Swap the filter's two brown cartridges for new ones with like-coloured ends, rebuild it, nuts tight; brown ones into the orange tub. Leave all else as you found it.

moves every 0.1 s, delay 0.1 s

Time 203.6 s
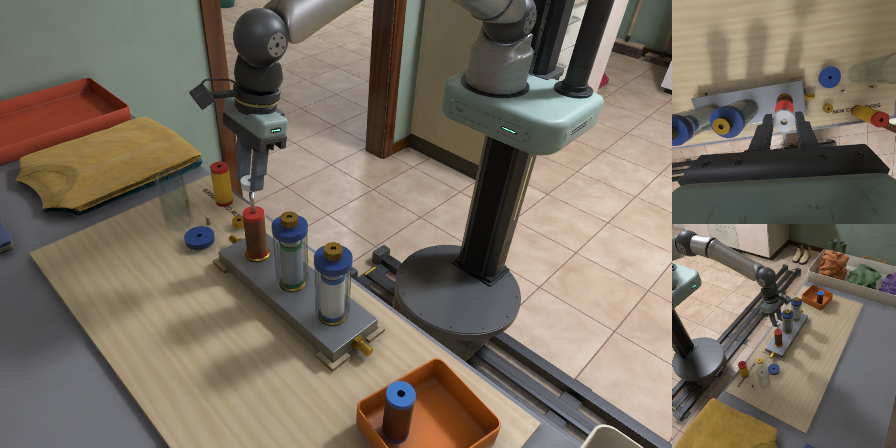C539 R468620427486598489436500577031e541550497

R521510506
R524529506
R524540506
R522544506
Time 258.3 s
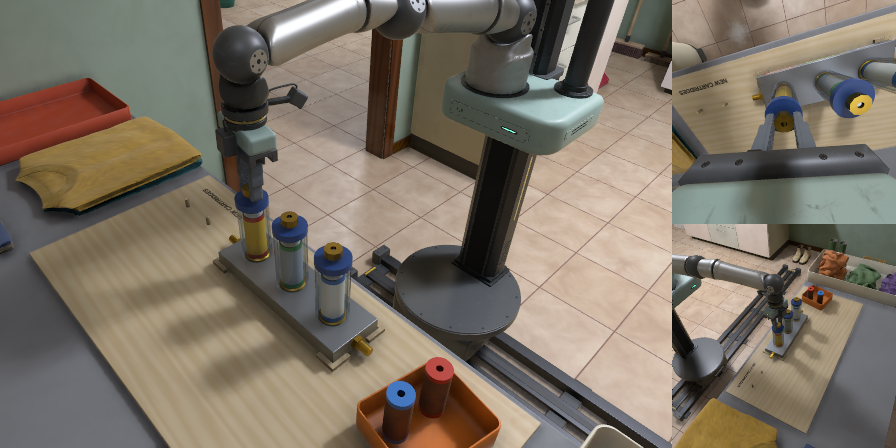C539 R468630427498600498556500417025e530575495

hold
R500500500499512499500
R500500500499533499500
R500500500499548499500
R500500500498553499500
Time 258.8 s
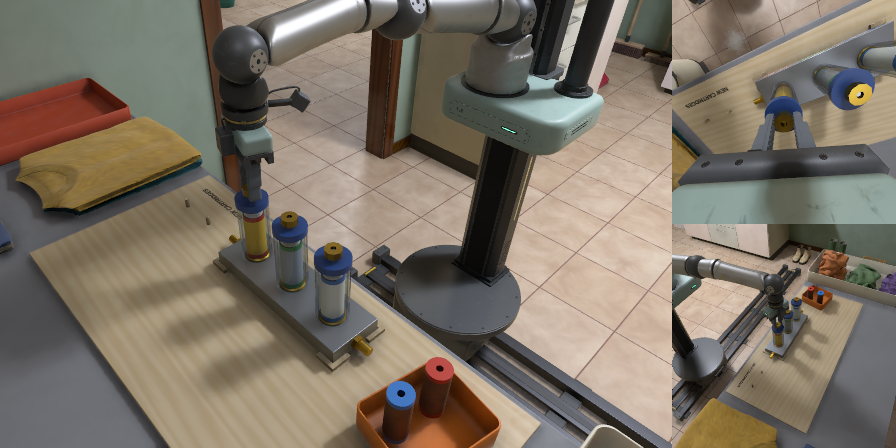C539 R468630427498600499527499404025e530575494

R500500500497553499500
R500500500497553499500
R500500500498553499500
R500500500498553499500e498499503
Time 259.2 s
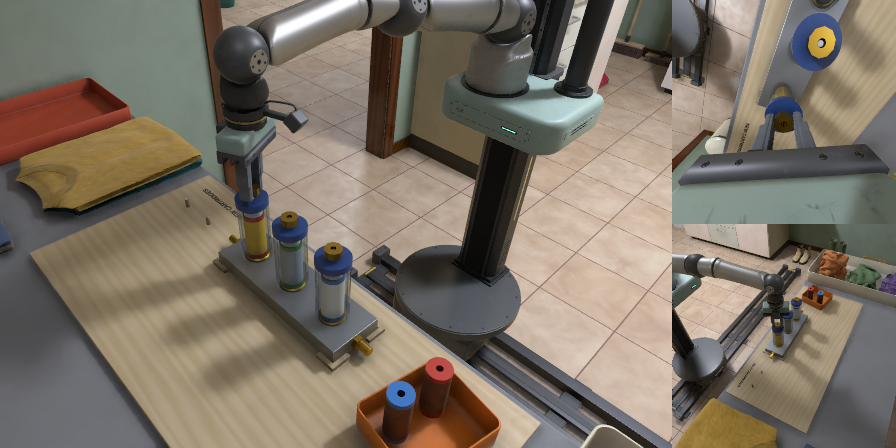C539 R468630427498600498449497414025e531574494

R500500500498553499500
R500500500498553499500
R500500500498553499500
R500500500498553499500
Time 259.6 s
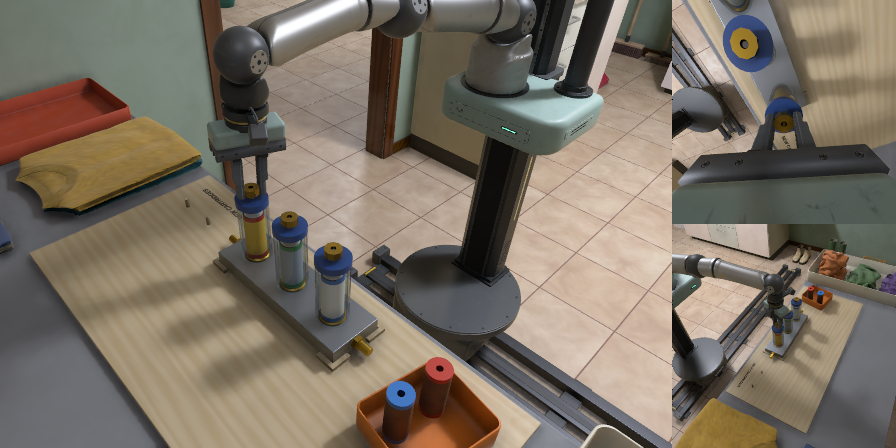C539 R468630427497600498403497477025e531574494

R500500500498553499500
R500500500498553499500
R501500501498553499500
R501500500498553498500
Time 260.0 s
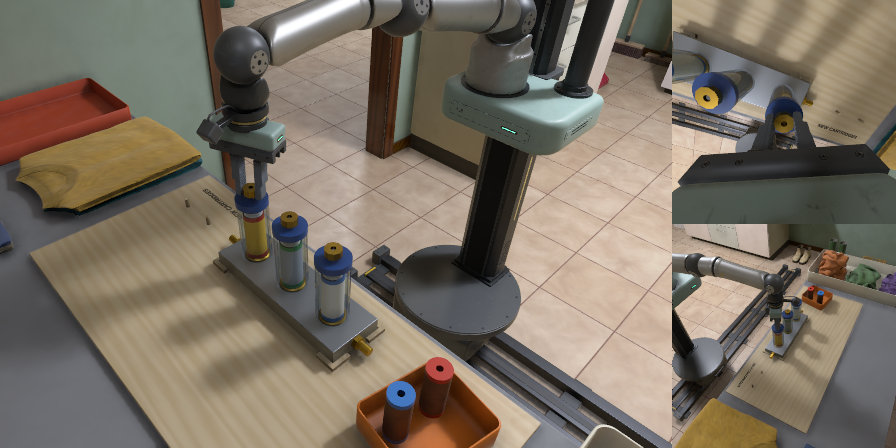C539 R468630427497600498416498554025e531572494

R501500500498553498500
R501500500498553498500
R501500500498553498500
R501500500498553498500
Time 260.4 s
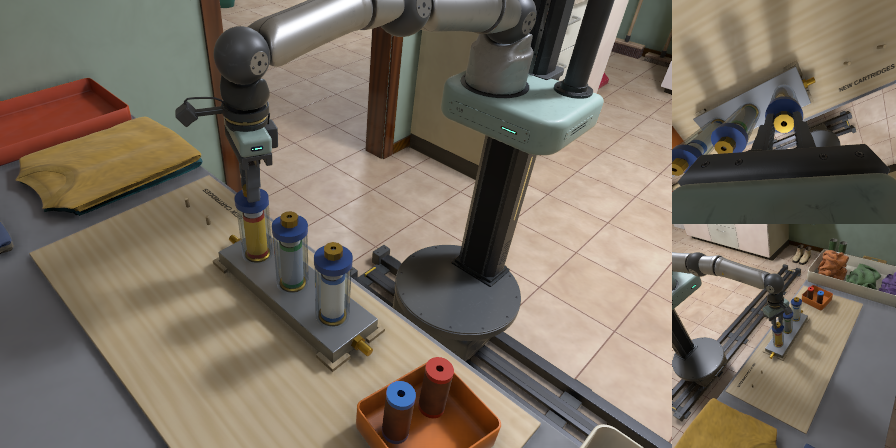C539 R468630427497600499480500598025e532574493

R501500500497553498500
R501500500497552499500
R501500500498552499500
R501500500498553499500
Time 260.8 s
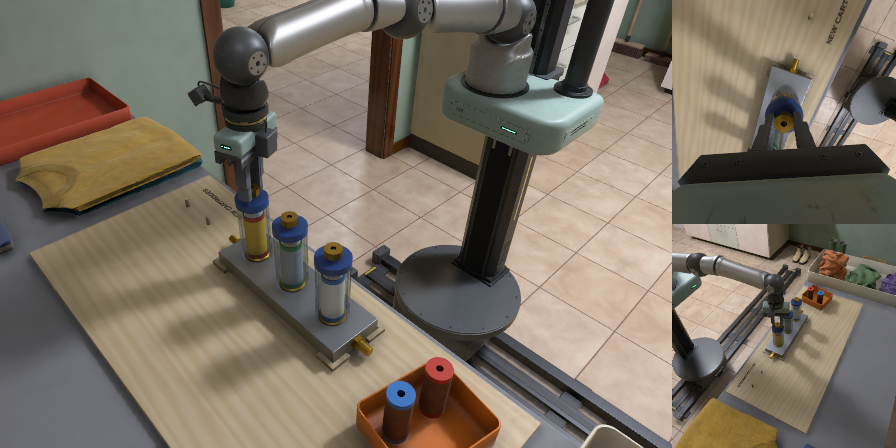C539 R468630427497600499557502582025e533574492

R501500500497553499500
R501500500497553499500
R501500500498553499500
R501500500498553499500
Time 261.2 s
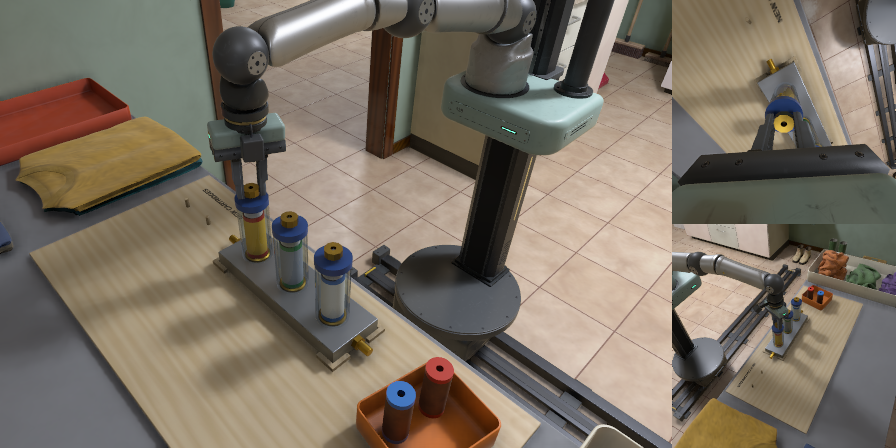C539 R468630427498600499599502516025e533573492

R501500500499541499510
R501500500499519499500
hold
hold
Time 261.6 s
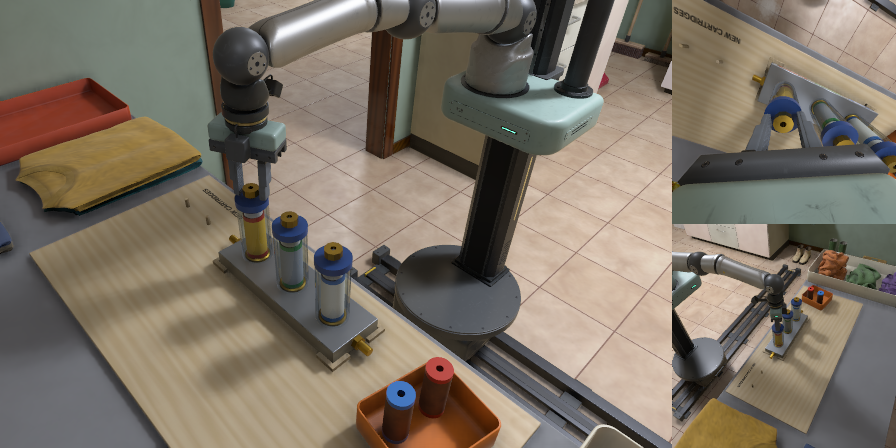C539 R468630427498600498595501469035e533573492

R499500499500488500500
R499500499501467501500
R500500500501452501500
R501500500501448501500
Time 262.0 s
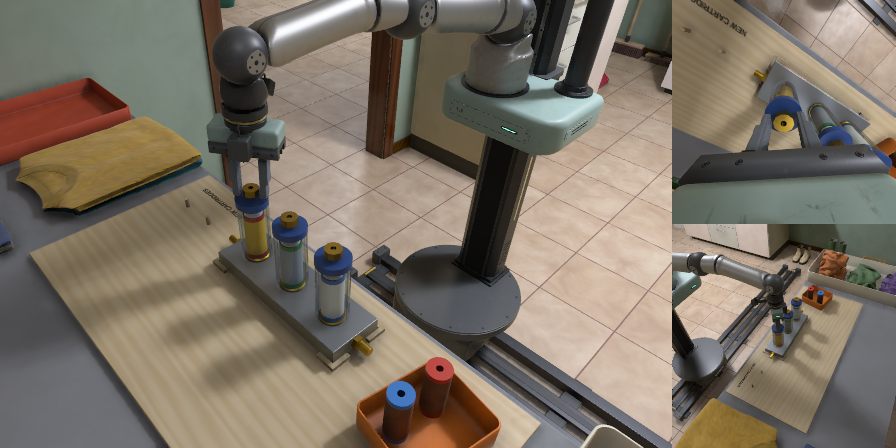C539 R468630427498600498600502502035e533574492

R500500501501447501500
R500500500502447501500
R499500500502447501500
R500500500501447501500
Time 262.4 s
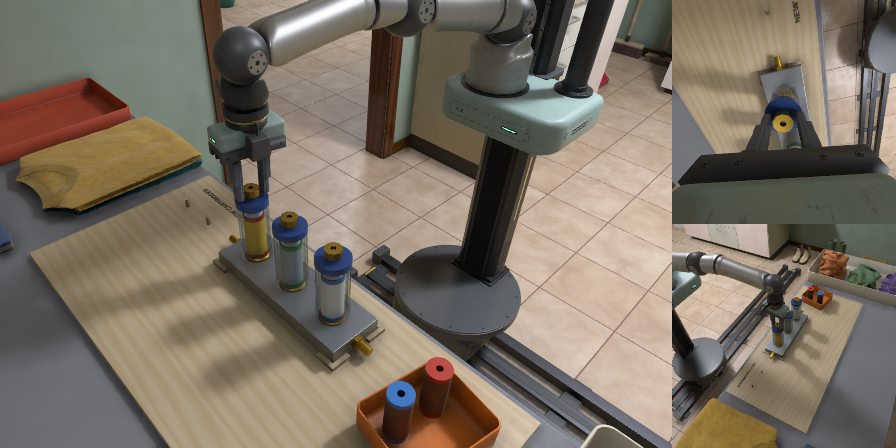C539 R468630427498600499568503573035e533574492

R500500501501448501500
R500499500501447501500
R500501499501447501500e495502504
R500501500501447501500
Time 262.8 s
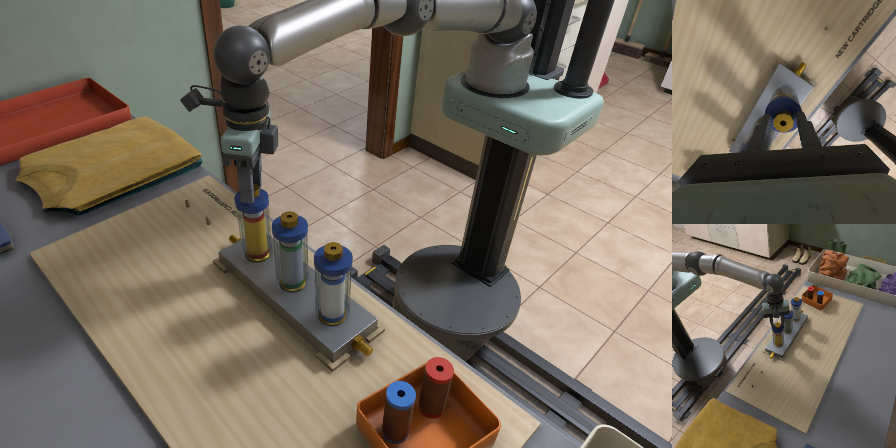C539 R468630427497600498495502600035e532573494

R500499501501447501500
R500500500502447501500
R500500500502448501500
R501500499501447501500
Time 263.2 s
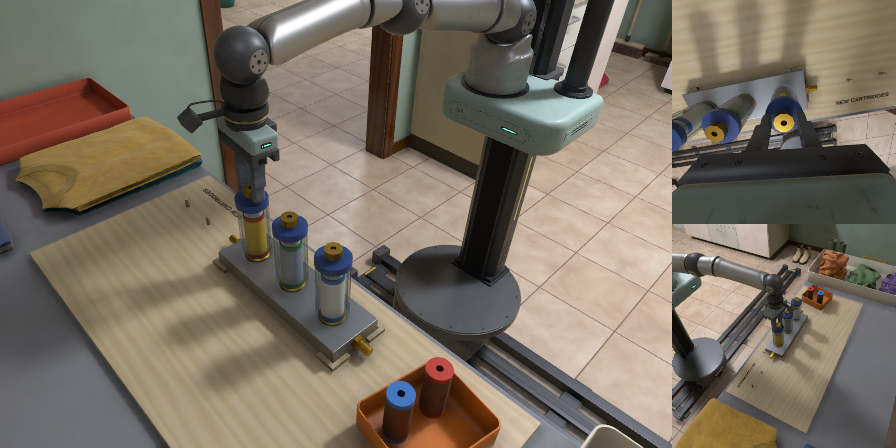C539 R468630427498600498424499565035e531574494

R500500500501447501500
R500500500501447501500
R500501500501448501500
R500500500501447501500
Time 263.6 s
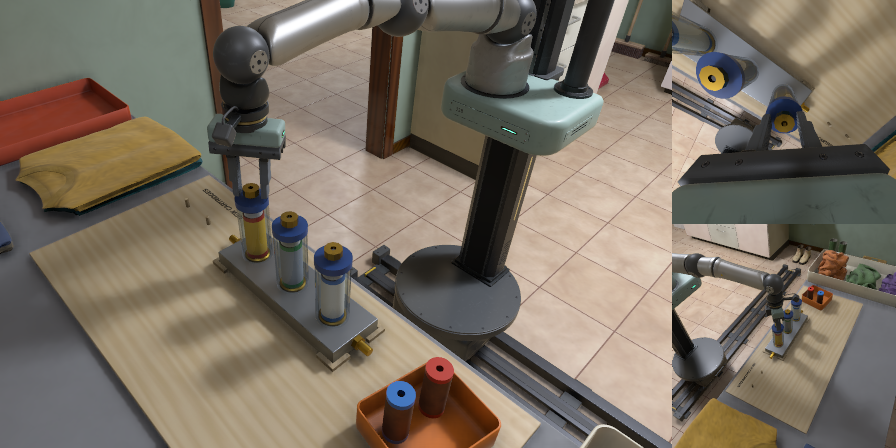C539 R468630427498600498400498491035e530573495

R500500500501447501500
R500501500501447501500
R500499501501448502500
R500500500501448502500
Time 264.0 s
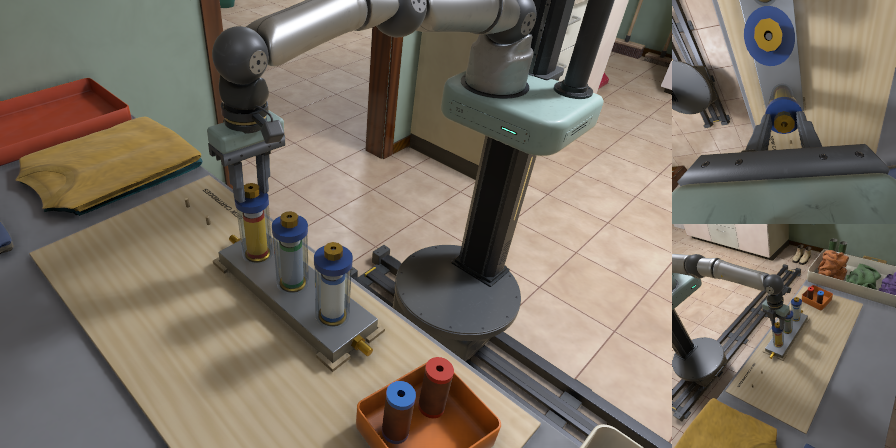C539 R468630427498600497445497417035e530573496

R500500500501447501500
R500501500502447501500
R500500500502447501500
R500499499501447501500
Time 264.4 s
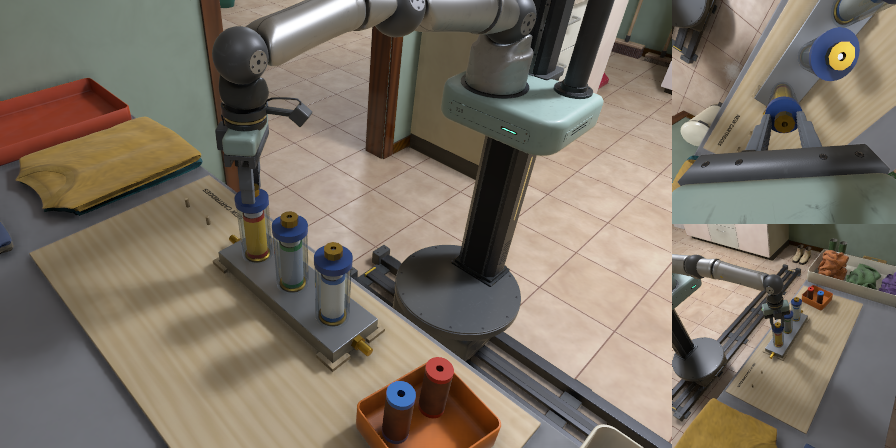C539 R468630427498600498512498401035e530575495

R500500500500459501500
R500500500500481500500
R499499500500495500500
R500501499
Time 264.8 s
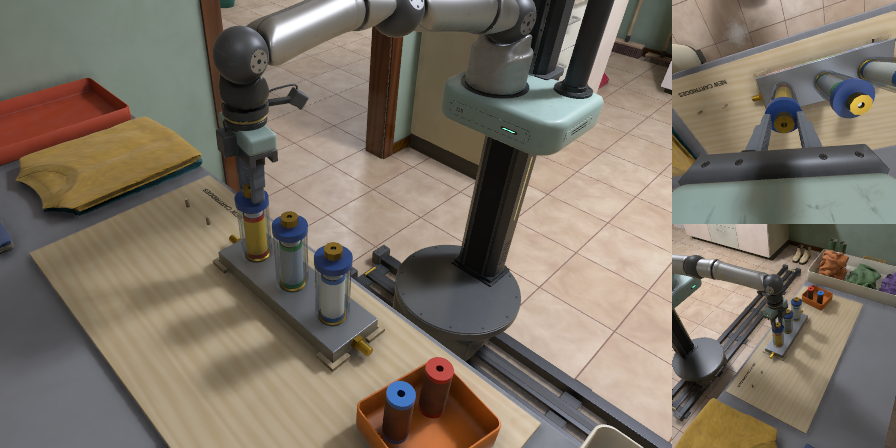C539 R468630427499600498556499417035e530576495

hold
hold
R500500500500501500481
hold
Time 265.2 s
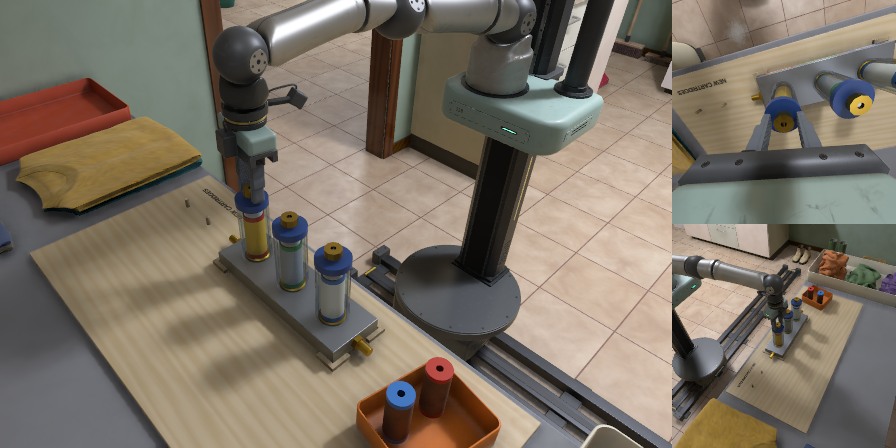C539 R468630427498600498556499417034e529575495

R500500500500500500500
hold
R500500500500512500500
R500500500499533499500
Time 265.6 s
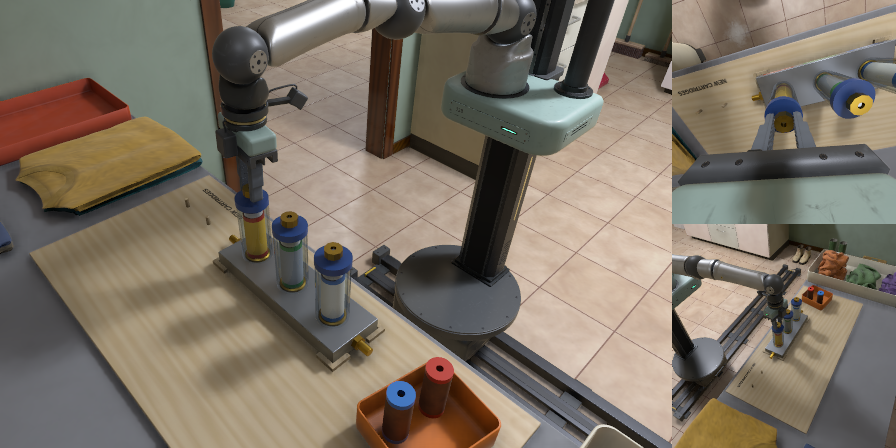C539 R468630427498600498554499416025e530575495

R500500500499548499500
R500500500499552499500
R500500500498553498500
R500500500497553498500
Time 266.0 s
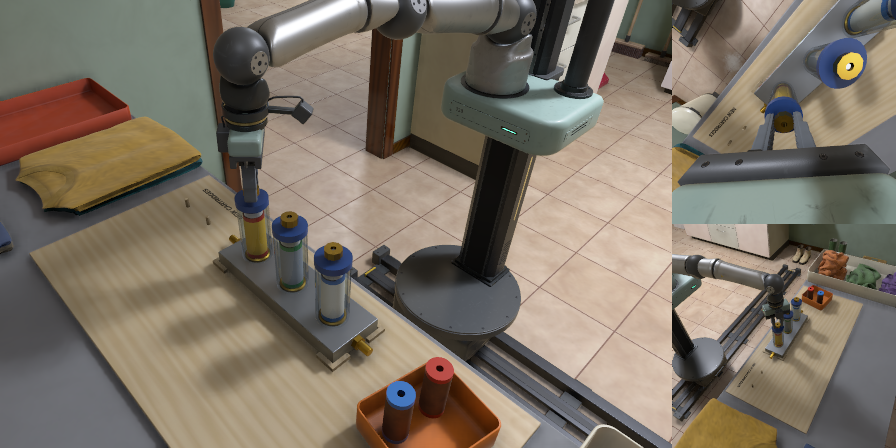C539 R468630427498600499487499401025e530575494

R500500500498553499500
R500500500498553499500
R500500500498553499500
R500500500498553499500
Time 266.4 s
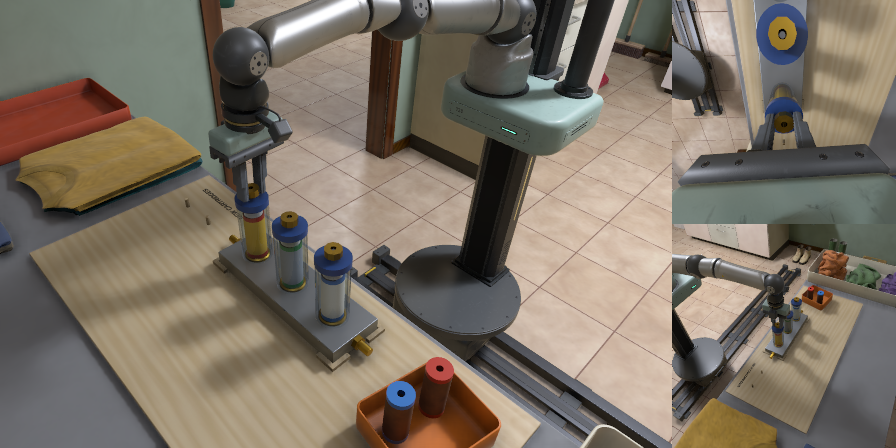C539 R468630427498600499419498441025e531575494

R500500501498553499500
R500500501498553499500
R500500501498553499500e498495504
R500500501499553499500
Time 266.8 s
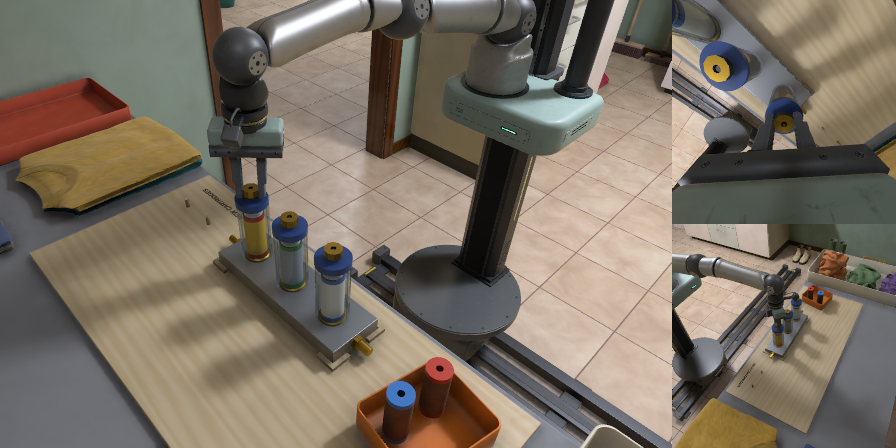C539 R468630427498600498401498517025e531574494

R501500501499553499500
R501500501499552499500
R501500501498553499500
R501500500498553499500
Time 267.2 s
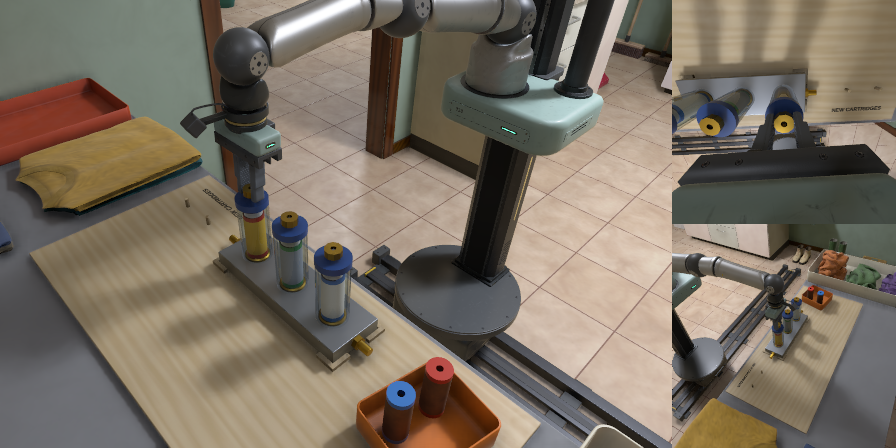C539 R468630427497600499443499582025e532573494

R501500500498553498500
R501500500497553498500
R501500500497553498500
R501500500497553498500
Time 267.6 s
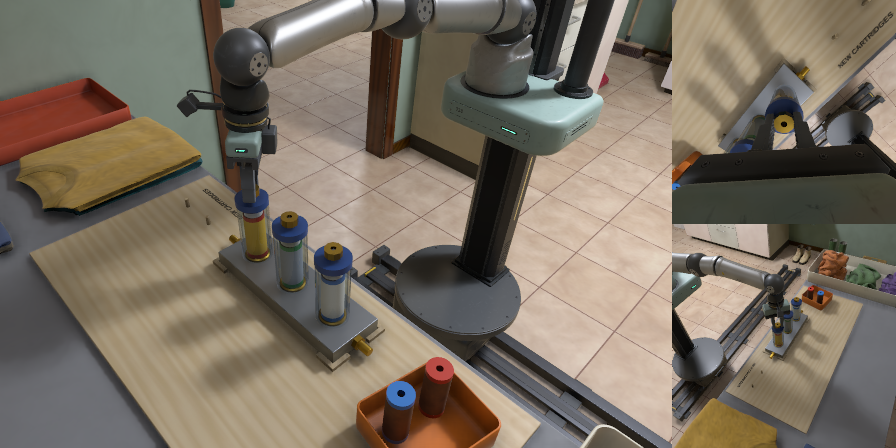C539 R468630427497600499530502595025e532574493

R501500500497553499500
R501500500498553499500
R501500500498553499500
R501500500497553499500
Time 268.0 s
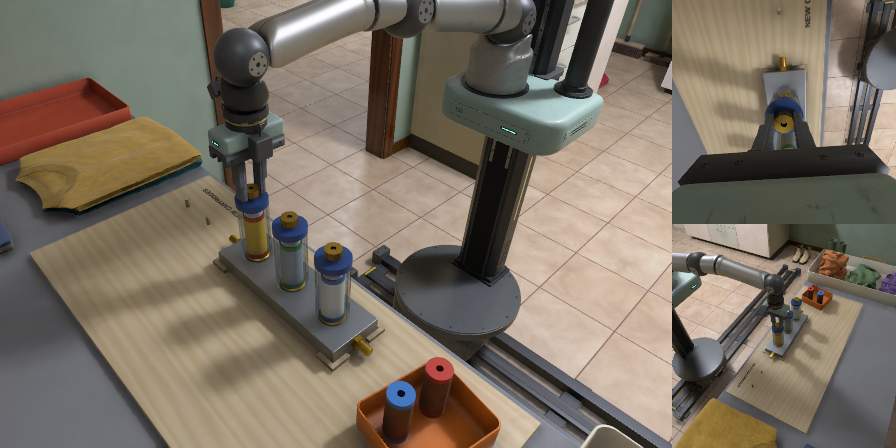C539 R468630427497600499585503553025e533574492

R501500500497553499500
R501500500498553499500
R500500499499541499510
R500500499499519499500
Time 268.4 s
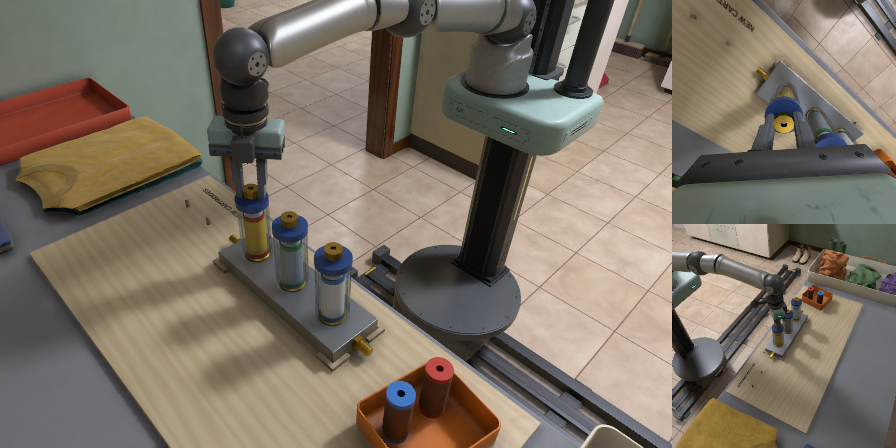C539 R468630427498600499598502478028e533574491

hold
hold
R501500500500488500500
R500500500501467501500
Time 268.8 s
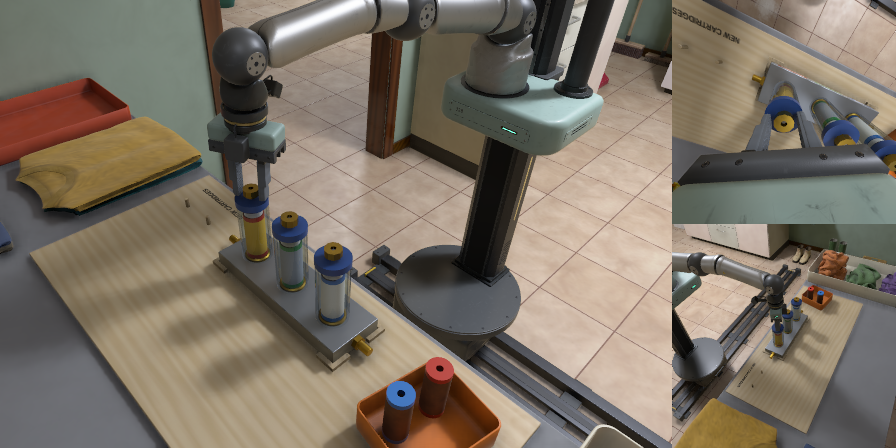C539 R468630427498600498597501476035e533574492

R500500501501452501500
R500501500501448501500
R500500500501447501500
R500499500501447501500
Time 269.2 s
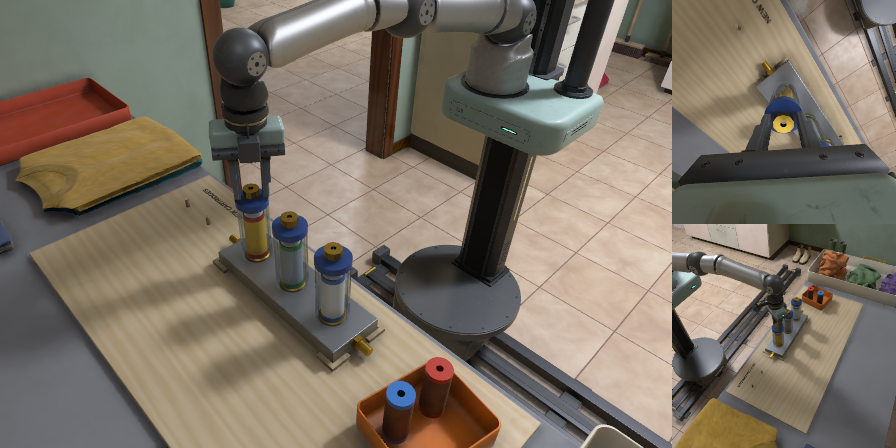C539 R468631427498600498591503540035e533573492

R500500500501447501500
R500500500501447501500e496499504
R500500500502447501500
R499500500501448501500
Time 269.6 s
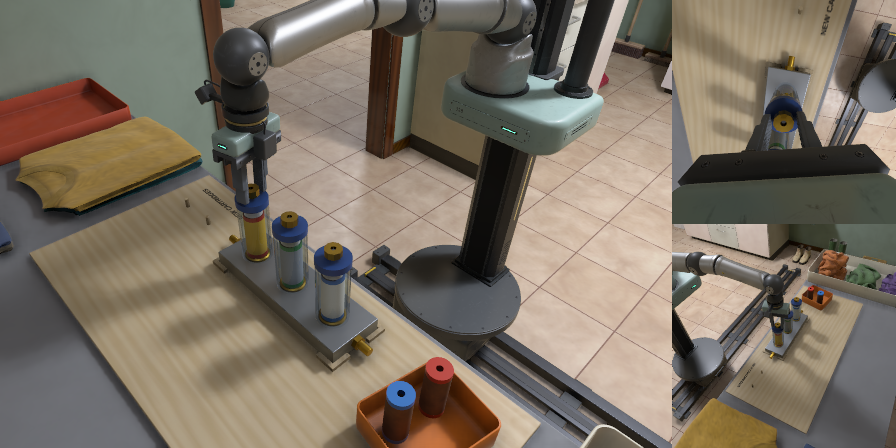C539 R468630427498600498534503594035e532573493

R500501500501448501500
R500500501501447501500
R500500500501447501500
R500500499501447501500
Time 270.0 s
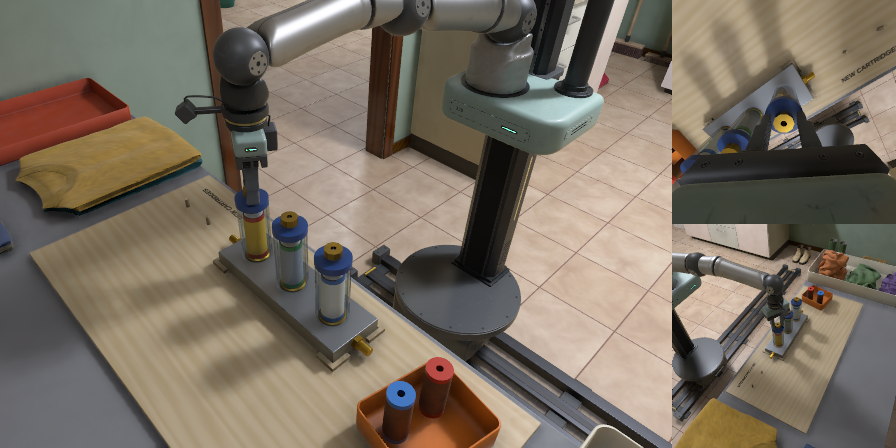C539 R468630427498600498456501590035e531573494

R500500500501447501500
R501500500501447501500
R500500500502447501500
R500500500501448501500
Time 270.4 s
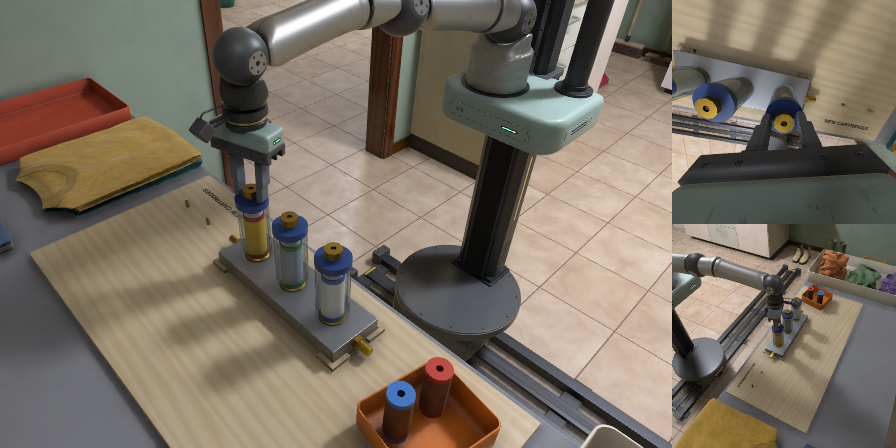C539 R468630427498600498405499531035e531574494

R500501500501447501500
R500499501501447502500
R500500500501448501500
R500499500501448501500
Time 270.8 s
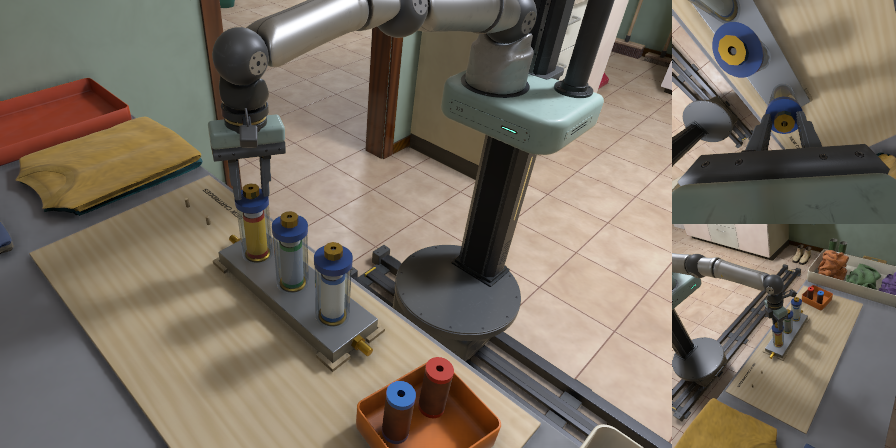C539 R468630427498600498417497445035e530574495

R500501500501447501500
R500499500501447501500
R500500500501447501500
R500500499501447501500
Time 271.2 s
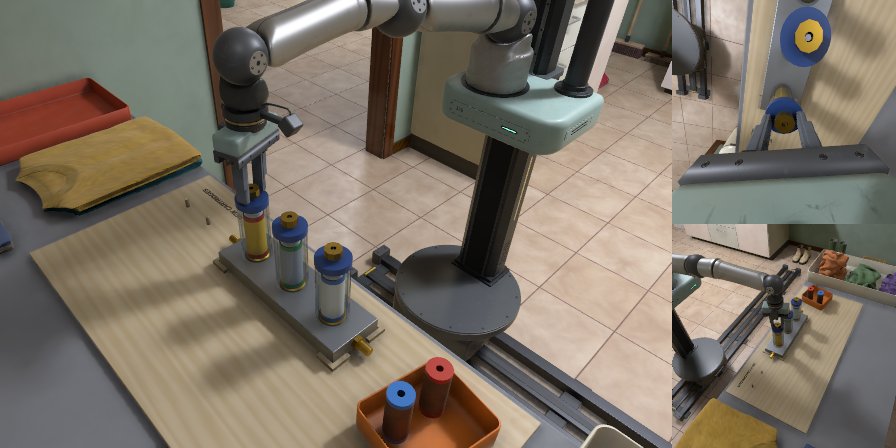C539 R468630427499600498472498404035e530574495

R500500500501447501500
R500501500501447501500
R500500500501459501500
R500500500500481501500
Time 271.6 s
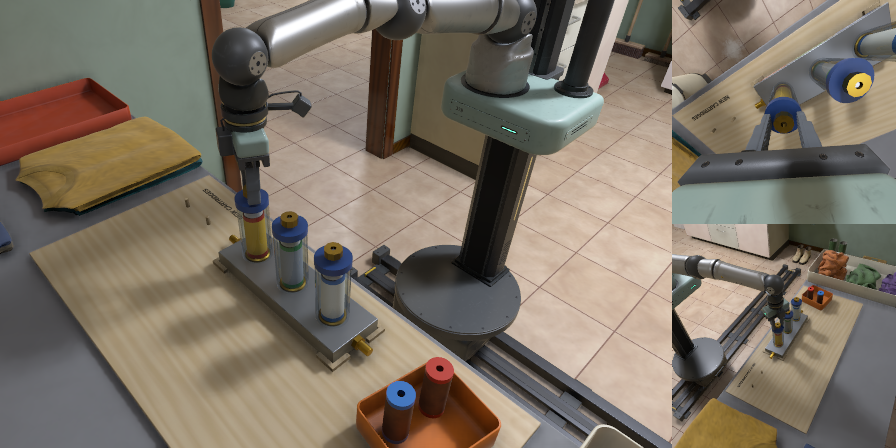C539 R468630427498600498548499412035e530575495

hold
R500499501500500500500
hold
hold
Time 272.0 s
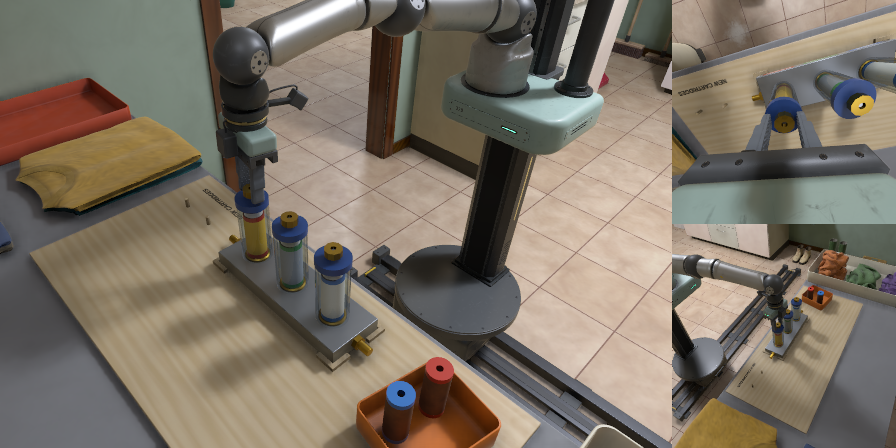C539 R468630427498600498556500417035e529574495

R499500500500500500481
hold
hold
hold
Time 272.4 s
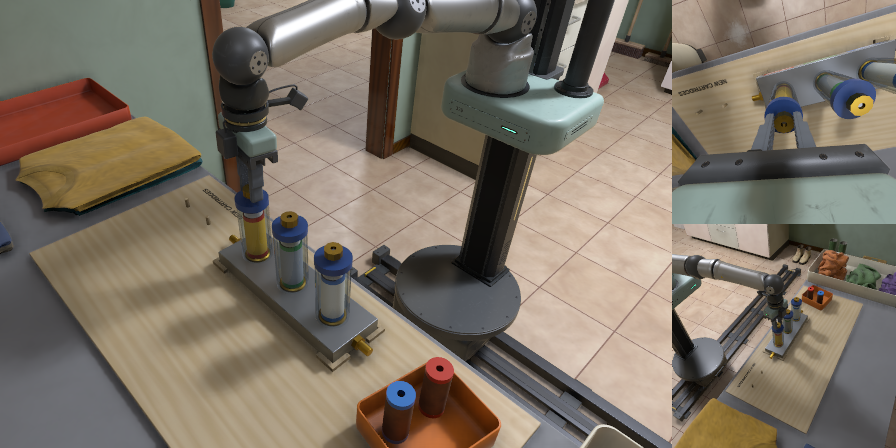C539 R468630427498600498556500417025e530575495

R500501500500512500500
R500501500499533499500
R500501500499548499500
R500501500498553499500e498502501
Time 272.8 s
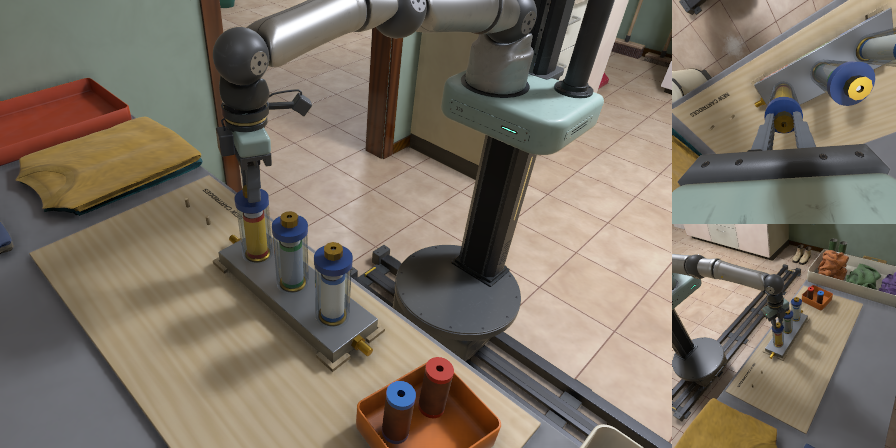C539 R468630427498600499517499401025e530575495

R500501500498553498500
R500501500498553498500
R500501500498553499500
R500501500498553499500
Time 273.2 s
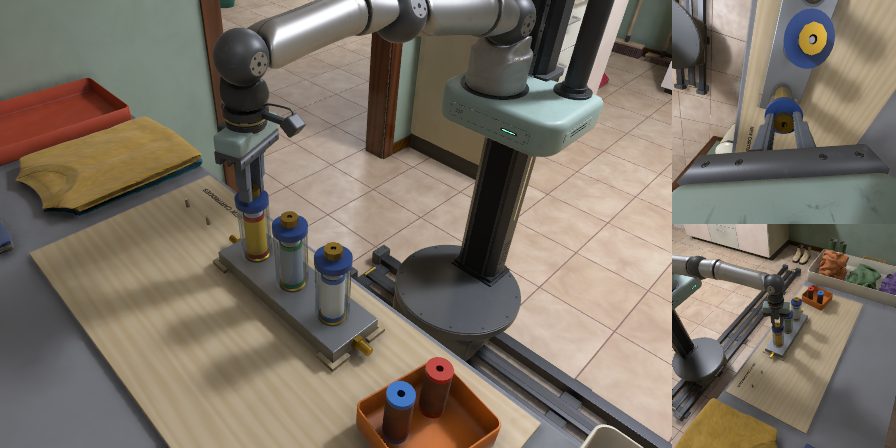C539 R468630427498600499441498420025e530576494

R500501500498553499500e498494503
R500501501498553499500
R500501501498553499500
R500501501498553499500
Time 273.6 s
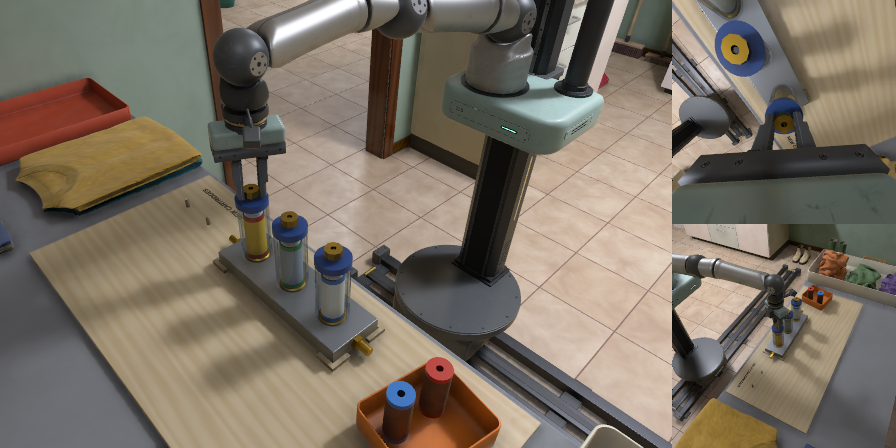C539 R468630427498600498401498487025e530575494

R500501501498553499500
R500501501499553499500
R501501501499553499500
R501501501499553499500
